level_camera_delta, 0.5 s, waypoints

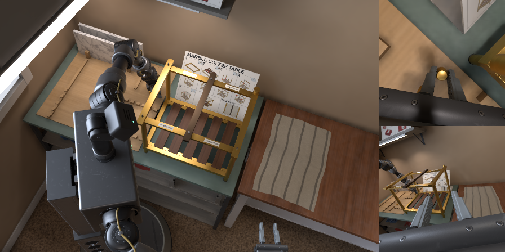R 363 1366 353, 2 14 99, 100 1 -2, 40. L -75 1823 1231, 26 97 4, 17 0 -99, 22. Base. Camera 1849, 5 87 49, 100 -5 0

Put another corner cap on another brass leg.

R500500500 L508429509498503497478 B500500500
